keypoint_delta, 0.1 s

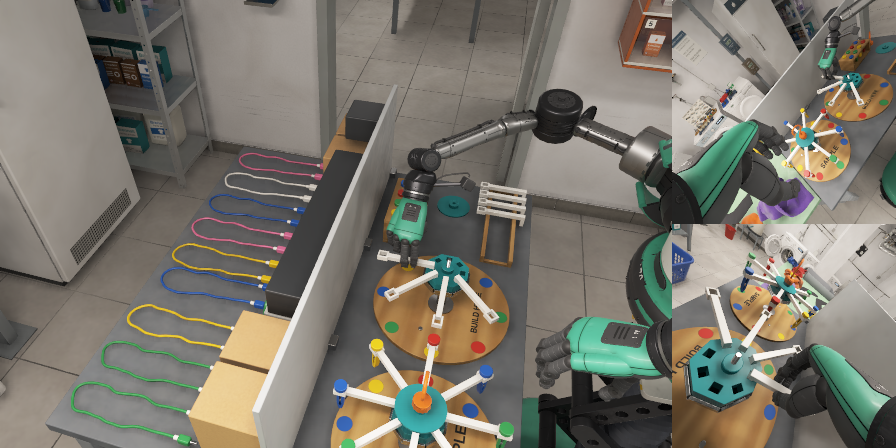R 162 887 831, 0 100 -4, -35 -4 -94, 9, tips 15 34 125, 24 58 126, 7 59 125, -10 43 55, -22 42 50. L 303 606 362, 0 100 0, 79 0 -61, 46, tips 15 -16 125, 21 -77 126, 4 -77 125, -12 -78 122, -28 -80 109. Base. Camera 1023, 0 68 73, 100 1 0

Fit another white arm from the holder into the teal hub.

R500500500501500504498500496t500499500i499502500m500501500r500500500l500500500 L500500500504500497497500502t500500500i500500500m500501500r500500500l500499500 B500500500
